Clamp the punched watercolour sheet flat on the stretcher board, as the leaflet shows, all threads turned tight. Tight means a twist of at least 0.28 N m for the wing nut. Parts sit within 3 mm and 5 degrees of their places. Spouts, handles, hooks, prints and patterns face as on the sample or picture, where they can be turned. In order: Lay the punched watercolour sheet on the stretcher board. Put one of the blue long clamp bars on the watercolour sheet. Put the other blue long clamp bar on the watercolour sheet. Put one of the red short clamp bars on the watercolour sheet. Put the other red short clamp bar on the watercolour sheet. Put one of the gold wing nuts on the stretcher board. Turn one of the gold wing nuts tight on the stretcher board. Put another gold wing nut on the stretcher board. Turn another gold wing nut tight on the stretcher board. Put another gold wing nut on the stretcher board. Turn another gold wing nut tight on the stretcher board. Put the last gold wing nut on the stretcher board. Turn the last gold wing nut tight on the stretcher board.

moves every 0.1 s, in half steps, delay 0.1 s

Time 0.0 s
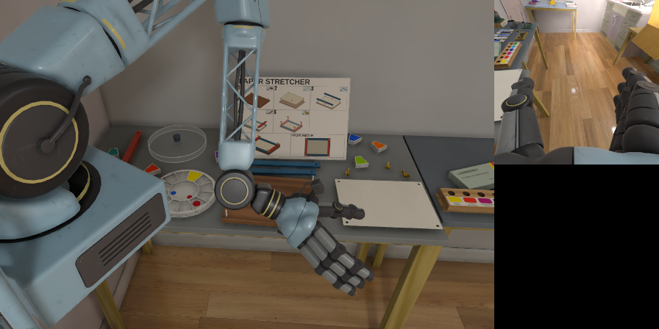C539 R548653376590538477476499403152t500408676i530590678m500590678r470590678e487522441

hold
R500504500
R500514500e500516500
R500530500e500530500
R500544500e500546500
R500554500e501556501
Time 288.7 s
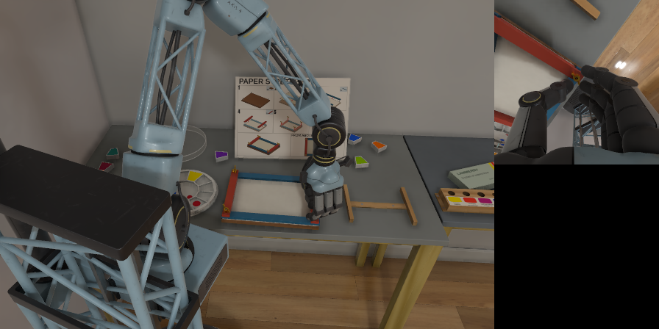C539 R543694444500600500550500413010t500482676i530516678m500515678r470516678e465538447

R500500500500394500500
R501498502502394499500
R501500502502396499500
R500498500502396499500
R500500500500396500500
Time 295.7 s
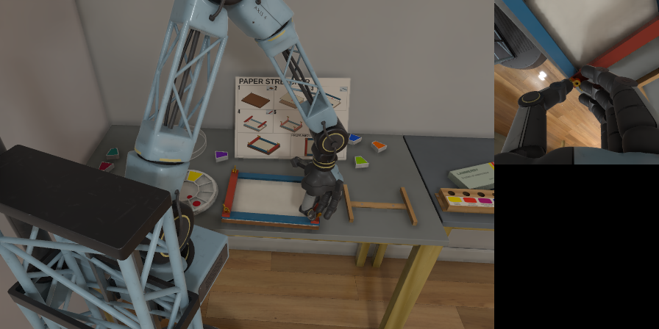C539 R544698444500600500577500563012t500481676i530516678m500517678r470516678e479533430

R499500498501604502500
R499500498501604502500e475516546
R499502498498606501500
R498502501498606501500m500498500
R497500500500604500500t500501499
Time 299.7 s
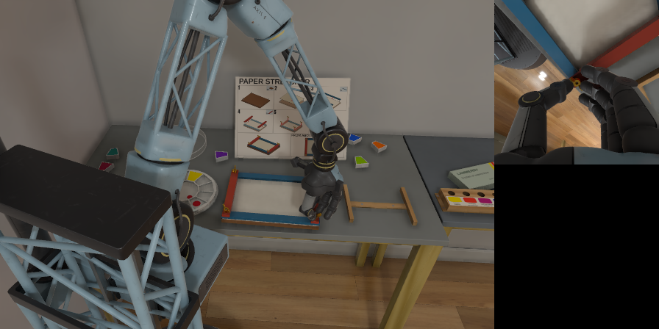C539 R544698444500600500583500556012t500482676i530516678m500517678r470516678e478534433

R497500500498606501500m500498500
R499502498500606503500
R500502500501604502500m500498500
R499500498500604500500e472522549
R499500498500604500500
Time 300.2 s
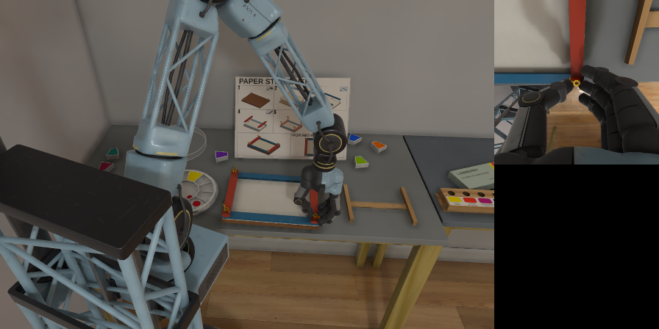C539 R544698444500600500594500466011t500482676i530516678m500516678r470516678e471538445

R498502501498606501500
R500502500498606501500
R498502501498604501500
R498500501500604500500e469536556
R500500500500582500500
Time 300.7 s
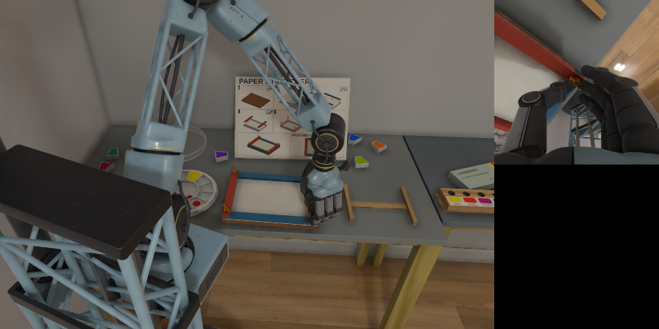C539 R543698444500600500538500407011t500482676i530516678m500516678r470516678e466544455

R500500500500544500500
Rt500500501
hold
hold
R500484500500482500500
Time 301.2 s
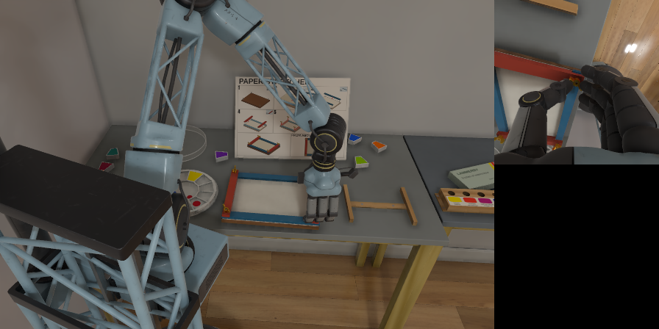C539 R543698444500600500510500400011t500481677i530516678m500516678r470516678e462548461

R500470500500462500500
R499474498500434500500t500500499
R500490500500410500500t500500499m500501500
R503500500499398498500e524470449
R502498499500394497500
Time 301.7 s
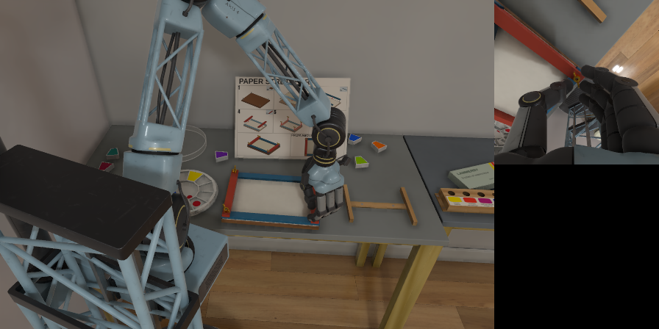C539 R543694444500600500558500419011t500482676i530516678m500516678r470516678e463541452

R500498500500394500500
R502498499500396500500
R502500499500396500500e525482456
R500500500502396499500
R500500500502394499500
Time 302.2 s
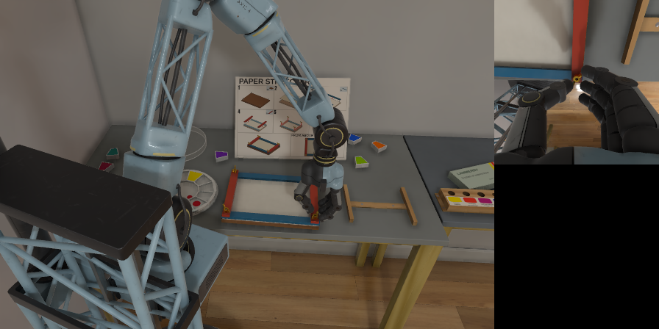C539 R543694444500600500600500498011t500482676i530516678m500516678r470516678e470535440

R500500500500394500500
R500498500500396500500
R501500502500396500500
R501500502500396500500
R501500502500396500500e516494471
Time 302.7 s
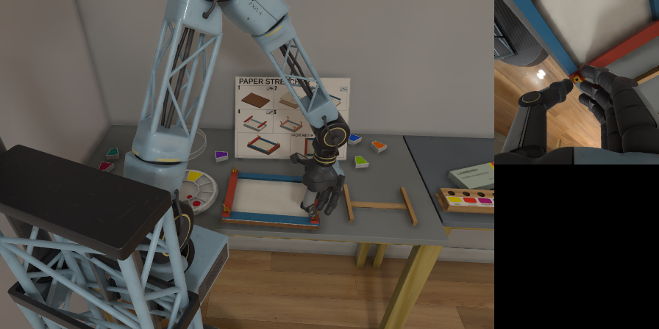C539 R544694444500600500561500580011t500482676i530516678m500516678r470516678e476532429

R500498500500396500500
R500498500502394499500
R500498500502394499500
R500502500500404500500
R498518501500454500500
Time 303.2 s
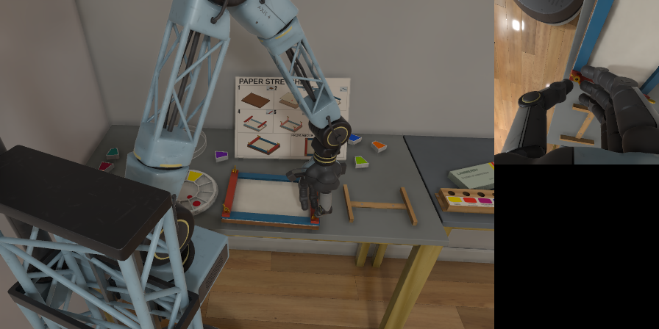C539 R544694445500600500472500596011t500482676i530516678m500516678r470516678e480530420

R500530500500512500500
R500526500500562500500
R500510500500590500500e489508538
R499500498500604500500e478506541
R499500498500606500500
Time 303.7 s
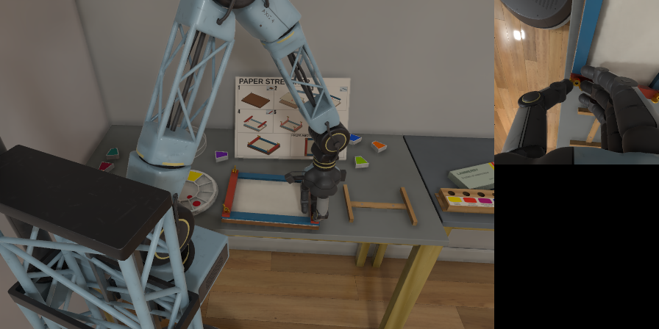C539 R544699445500600500504500600012t500481676i530516678m500517678r470516678e483532424

R500500500500606500500
R499500498500604500500m500499499
R500500500500604500500m500498499
R499500498501604502500e478514544
R499500498501606502500t500501500
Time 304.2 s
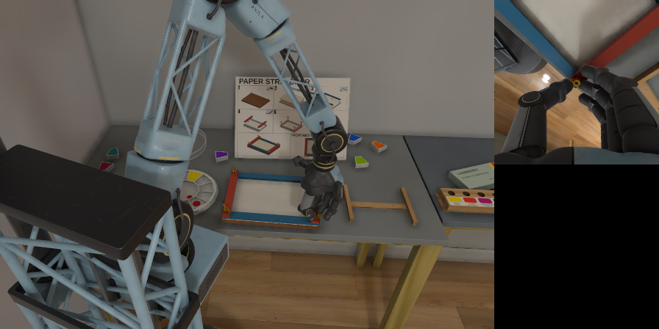C539 R544699444500600500583500556012t500481676i530516678m500517678r470516678e478534433

R500502500498606501500
R500500500498604501500
R499500498500604500500
R499500498500604500500m500498500
R499500498500606500500t500501500e471528554
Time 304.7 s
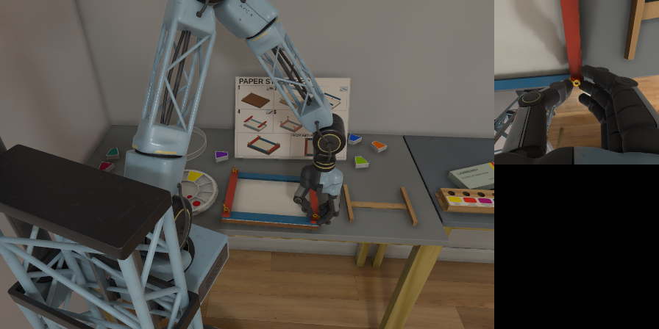C539 R543699444500600500591500458012t500482676i530516678m500517678r470516678e470539447

R498500501498606501500m500498500
R498502501498604501500
R500502500500602500500m500498499
R500500500500594500500e472534549
R498484501500550500500
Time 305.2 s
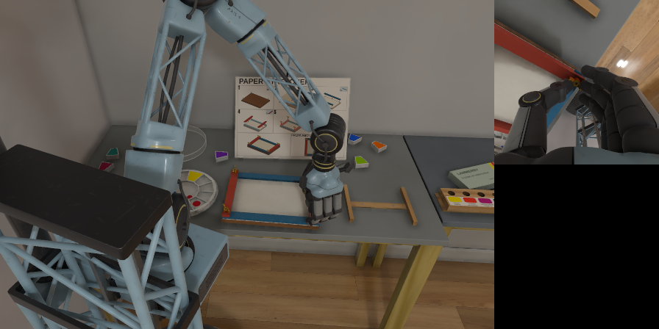C539 R543699444500600500530500405011t500482676i530516678m500516678r470516678e464546459

R500472500500494500500
R500472497500442500500
R500488497500412500500m500500501
R501500502500398500500m500501501e526468448
R500500500500394500500
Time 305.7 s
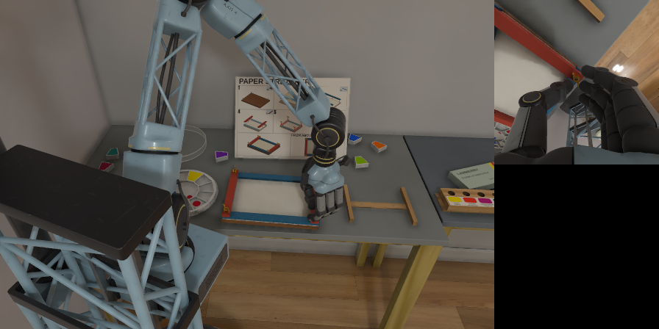C539 R543694444500600500556500417010t500482676i530516678m500515678r470516678e462542455

R500498500500394500500m500501500
R502498499502394499500
R503500500502396499500
R501500502500396500500
R500500500500396500500e521486462
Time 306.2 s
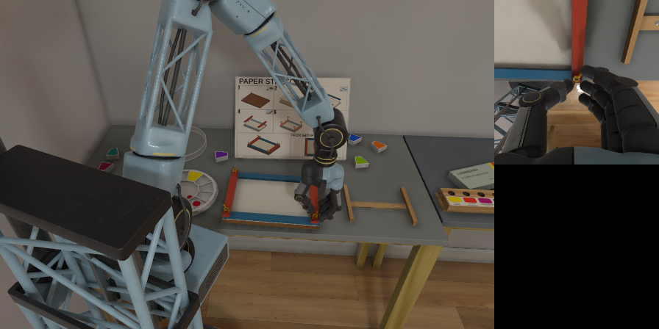C539 R544695444500600500600500496011t500482676i530516678m500516678r470516678e470535441

R500498500500394500500
R500498500502394499500
R501498502502396499500
R502500499500396500500
R501500502499396498500
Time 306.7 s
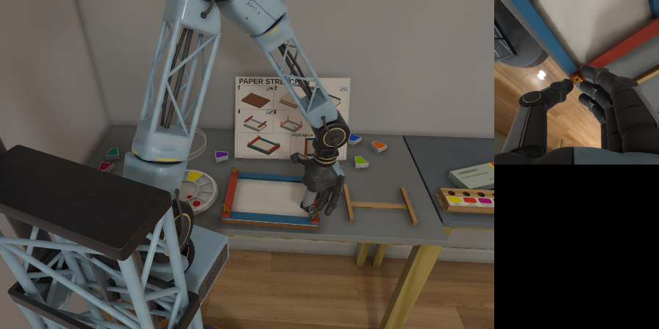C539 R544694444500600500555500584011t500482676i530516678m500516678r470516678e476532428

R501500502499396498500
R498500501500396500500
R498500501500394500500
R500500500500402500500e516496475
R500514500500448500500
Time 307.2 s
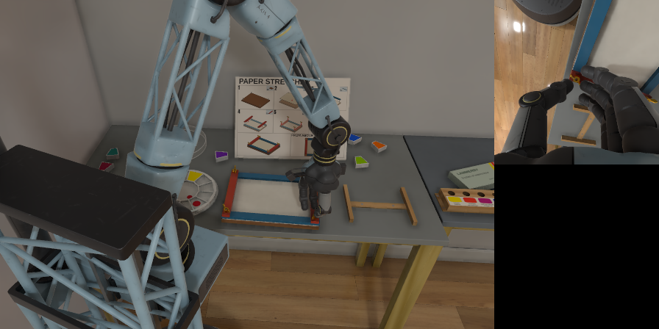C539 R544694445500600500467500594011t500482676i530516678m500516678r470516678e481530420

R500530500500504500500
R500528500500558500500
R500510500501588502500
R499500498501602502500e479506536
R499500498500606500500
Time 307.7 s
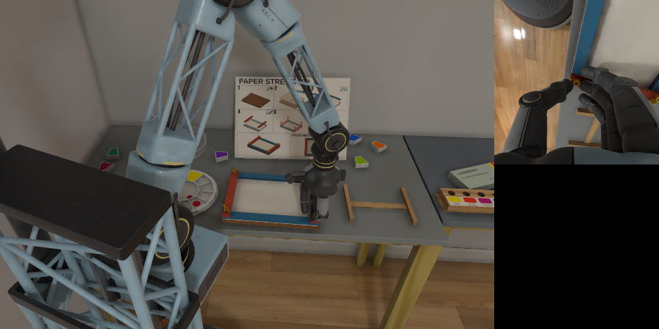C539 R544699444500600500512500599012t500482676i530516678m500517678r470516678e482533427

R500500500500606500500
R500500500500606500500
R500502500500604500500
R499500498500604500500t500500499m500499499
R499500498500604500500e475516546
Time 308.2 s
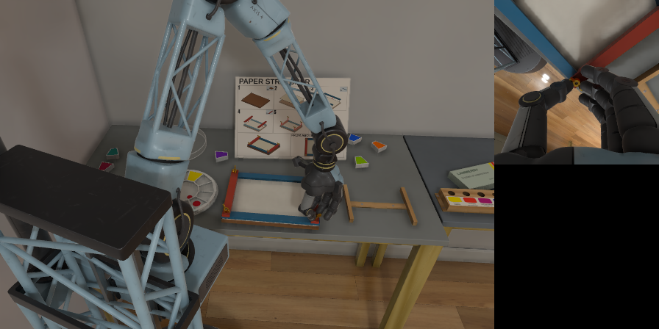C539 R544699444500600500582500557012t500482676i530516678m500517678r470516678e477534434

R499500498500606503500
R498500501498606501500m500498499
R499500498500604500500
R499500498500604500500t500500501e471524552
R500502500500606500500
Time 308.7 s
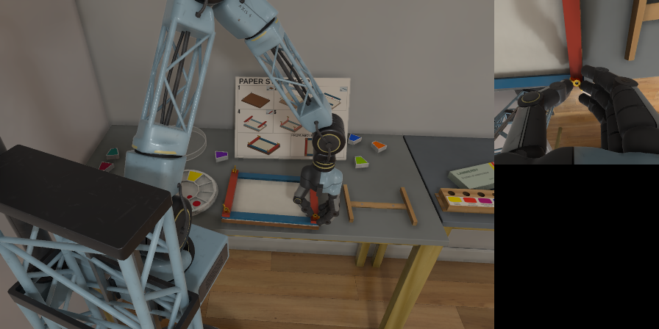C539 R543699444500600500595500468012t500481675i530516678m500517678r470516678e471539446

R498502501498606501500m500498500
R498500501498604501500m500498500
R500500500500602500500t500501500e472536556
R500500500500598500500
R500500500500568500500t500501499
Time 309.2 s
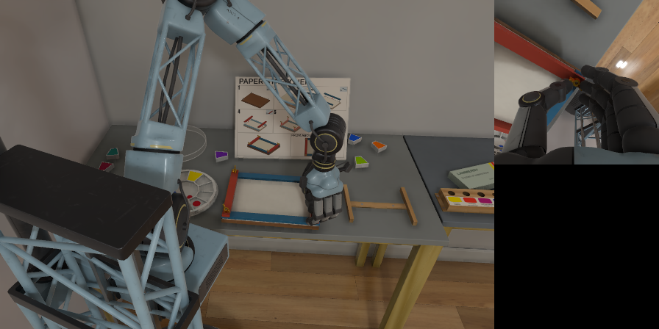C539 R543699444500600500532500405012t500481676i530516678m500516678r470516678e463547460

R500500500500530500500
Rt500501499
hold
hold
R500486500500486500500
R500472500500470500500t500502500
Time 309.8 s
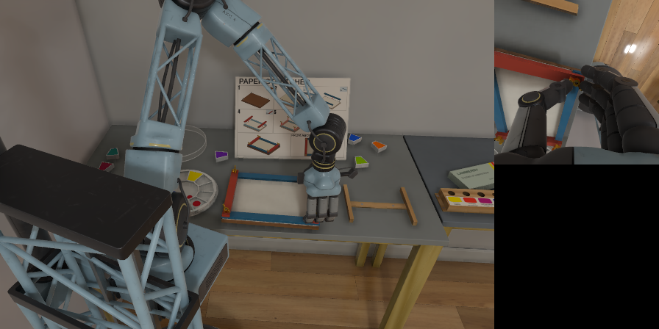C539 R543699444500600500510500401012t500481676i530516678m500516678r470516678e461550465

R499472498500440500500t500501500e499468458
R499488498500414500500m500501500e513466450
R502498499500398500500m500501500e525466446
R502498499500396500500t500499500
R501498502500396500500
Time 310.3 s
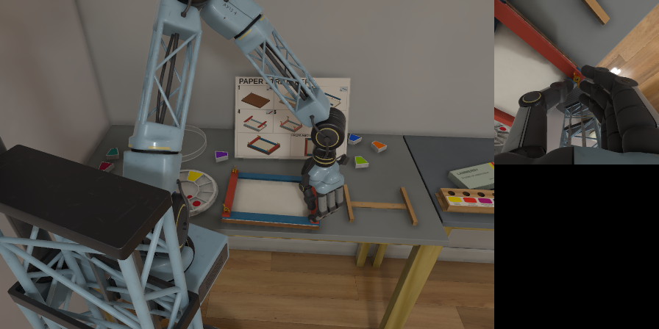C539 R543695444500600500563500422010t500482676i530516678m500516678r470516678e463542454

R501500502502396499500
R500500500502394499500
R500500500500394500500
R500498500500396500500e522484459
R503500500500396500500
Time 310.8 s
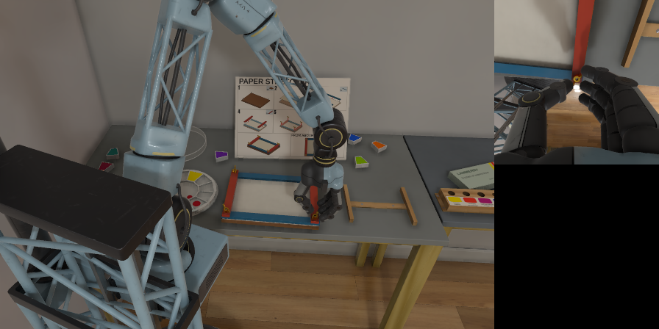C539 R543695444500600500600500504011t500482676i530516678m500516678r470516678e470535440

R500498500500396500500
R501500502502396499500
R501498502502394499500
R500500500500394500500
R500498500499396498500
